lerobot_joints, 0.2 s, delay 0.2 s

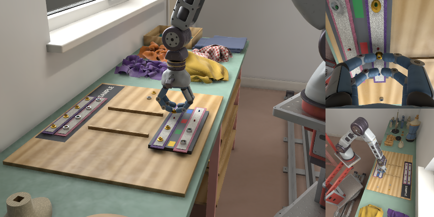R joints 69 40 119 -1 21 -7, 449 -443 47, 0 0 -100, 48 -88 0, 11, tips 19 -14 131, 18 13 131, -18 10 130, -18 -10 130. Torso joints 417. Base. Camera 1322 362 581, -65 -64 -41, -71 71 0
{"j1.pos": 68.9, "j2.pos": 40.0, "j3.pos": 119.2, "j4.pos": -0.5, "j5.pos": 20.7, "j6.pos": -6.7, "grip.pos": 9, "thumb_x.pos": 18.6, "thumb_y.pos": -14.1, "thumb_z.pos": 130.8, "index_x.pos": 18.4, "index_y.pos": 12.8, "index_z.pos": 130.8, "middle_x.pos": -18.4, "middle_y.pos": 9.8, "middle_z.pos": 130.0, "ring_x.pos": -18.4, "ring_y.pos": -9.7, "ring_z.pos": 130.0, "t1.pos": 416.8, "forward.pos": 0.0, "left.pos": 0.0, "turn_left.pos": 0.0}

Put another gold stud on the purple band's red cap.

{"j1.pos": 67.9, "j2.pos": 40.5, "j3.pos": 119.7, "j4.pos": 0.1, "j5.pos": 19.8, "j6.pos": -6.4, "grip.pos": 6, "thumb_x.pos": 18.6, "thumb_y.pos": -13.0, "thumb_z.pos": 130.1, "index_x.pos": 18.4, "index_y.pos": 9.8, "index_z.pos": 129.1, "middle_x.pos": -18.4, "middle_y.pos": 9.9, "middle_z.pos": 130.2, "ring_x.pos": -18.4, "ring_y.pos": -10.3, "ring_z.pos": 129.9, "t1.pos": 416.8, "forward.pos": -0.1, "left.pos": 0.0, "turn_left.pos": 0.0}
